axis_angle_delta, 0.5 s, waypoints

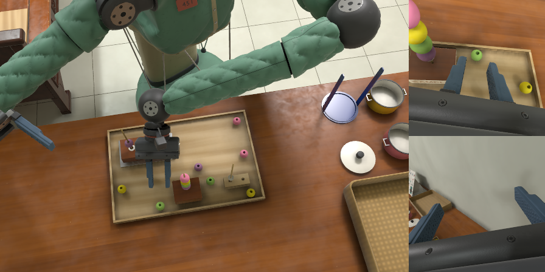R 561 -607 489, 93 37 -7, 38 -92 14, 110. L 566 -411 73, 65 -43 -63, -56 -83 0, 33. Camera 886 -469 1048, -34 22 -91, 56 83 -1

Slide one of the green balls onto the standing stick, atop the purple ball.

right position: 0.0 0.0 0.0; rotation: -0.61 -0.72 0.32 0.1
left position: 3.1 -2.4 -1.5; rotation: -0.14 -0.22 0.97 1.6
